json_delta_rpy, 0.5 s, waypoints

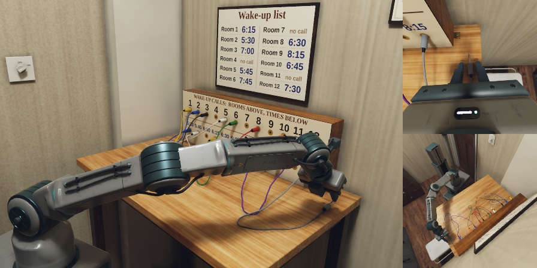R 529 -627 51, 62 -17 -77, -26 -97 1, 29. Camera -378 -719 497, 83 47 -31, 49 -87 2

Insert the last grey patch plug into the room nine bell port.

{"arm": {"position": {"x": 0.2, "y": 0.9, "z": -36.4}, "rotation": {"roll": 0.1, "pitch": 0.0, "yaw": 1.2}}}
